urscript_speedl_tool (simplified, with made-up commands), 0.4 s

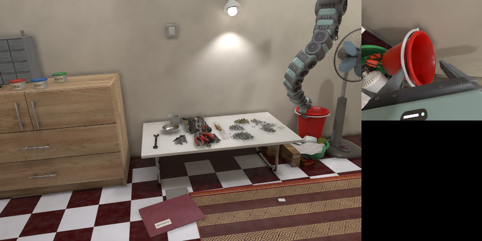R 946 709 2022, 57 50 65, 33 -87 38, 110. Base. Camera 1065, -2 34 94, 100 6 0

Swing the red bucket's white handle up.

speedl(in_tool([-0.001, 0.055, -0.018, 0.00, 0.00, 0.00]), a=5)
rq_move(0)
set_base([0.000, 0.000, 0.000])
